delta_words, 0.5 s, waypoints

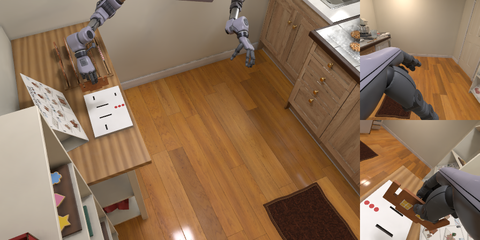R -474 1191 1124, 7 99 -16, 45 -17 -88, 2, tips 15 41 122, 21 58 125, 5 57 124, -12 43 55, -28 40 51. L 329 1181 1255, -36 72 -59, -65 25 72, 96, tips 15 12 123, 26 -105 124, 5 -106 125, -16 -106 122, -40 -102 103. Base. Camera 1425, -1 81 58, 100 1 0

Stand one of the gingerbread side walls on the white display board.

R right 2 down 101 away 2 tipaway 2 cw 2 tipleft 1 close 2t502516493i499491497m500492496r500500500l500500500 L right 0 B500500500
